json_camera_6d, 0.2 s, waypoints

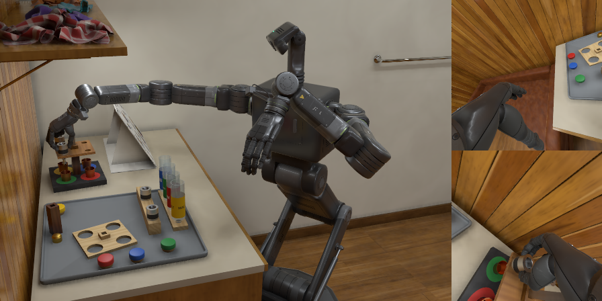R -620 -16 1808, -8 85 53, -95 9 -29, 28, tips 12 24 124, 25 66 125, 7 68 125, -10 43 56, -22 42 51. L 88 31 1327, -1 92 38, 59 -30 75, 96, tips 15 12 123, 21 -106 124, 4 -106 125, -13 -107 122, -28 -104 102. Base. Camera 1665, 1 -93 -38
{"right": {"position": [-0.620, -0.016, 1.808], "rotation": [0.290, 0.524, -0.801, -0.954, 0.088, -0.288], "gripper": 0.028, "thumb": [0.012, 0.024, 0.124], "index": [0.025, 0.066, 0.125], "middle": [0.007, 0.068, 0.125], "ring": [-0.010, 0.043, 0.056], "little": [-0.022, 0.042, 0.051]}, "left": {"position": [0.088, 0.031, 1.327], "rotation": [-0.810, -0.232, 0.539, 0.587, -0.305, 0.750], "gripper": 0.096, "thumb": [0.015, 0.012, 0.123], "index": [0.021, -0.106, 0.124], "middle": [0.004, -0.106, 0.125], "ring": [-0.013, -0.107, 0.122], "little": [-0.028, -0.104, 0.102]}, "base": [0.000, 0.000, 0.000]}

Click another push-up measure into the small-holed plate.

{"right": {"position": [-0.620, -0.016, 1.810], "rotation": [0.290, 0.524, -0.801, -0.954, 0.088, -0.288], "gripper": 0.014, "thumb": [0.018, 0.064, 0.107], "index": [0.021, 0.048, 0.118], "middle": [0.005, 0.047, 0.116], "ring": [-0.010, 0.043, 0.056], "little": [-0.021, 0.041, 0.051]}, "left": {"position": [0.089, 0.031, 1.327], "rotation": [-0.810, -0.234, 0.538, 0.586, -0.302, 0.752], "gripper": 0.096, "thumb": [0.015, 0.012, 0.123], "index": [0.021, -0.106, 0.124], "middle": [0.004, -0.106, 0.125], "ring": [-0.013, -0.107, 0.122], "little": [-0.028, -0.104, 0.102]}, "base": [0.000, 0.000, 0.000]}
